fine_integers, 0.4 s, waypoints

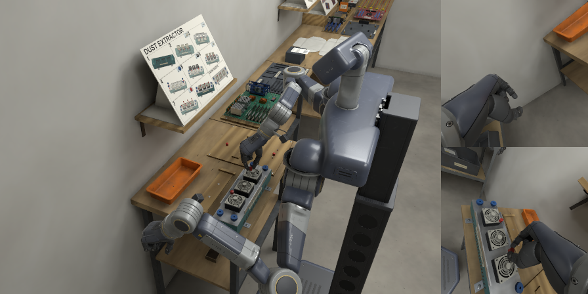R 334 -22 139, 0 0 -100, 71 70 -1, 2, tips 16 34 124, 16 58 126, 7 45 64, -10 42 57, -22 41 51. L 418 465 152, -1 0 -100, -100 1 1, 11, tips 15 -29 125, 15 -65 126, 7 -44 74, -10 -40 66, -21 -39 60. Base. Camera -69 1030 1064, 36 -72 -59, -90 -45 -1
33404,-2172,13909,-12061,-28972,71,203,1553,3425,12420,1595,5768,12573,684,4489,6394,-1033,4213,5718,-2189,4138,5133,41834,46458,15185,22107,-22291,-125,1070,1547,-2877,12458,1529,-6534,12588,660,-4361,7380,-1003,-4001,6612,-2139,-3894,5954,0,0,0

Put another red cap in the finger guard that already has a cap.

31849,9570,12626,-12060,-28975,51,37,1636,4157,12211,1707,5020,12347,682,4490,6410,-1043,4222,5734,-2121,4057,5190,41849,46508,15283,22105,-22295,-115,1019,1605,-2885,12442,1515,-6522,12583,654,-4383,7400,-1007,-3993,6613,-2067,-3908,5958,-4,7,3
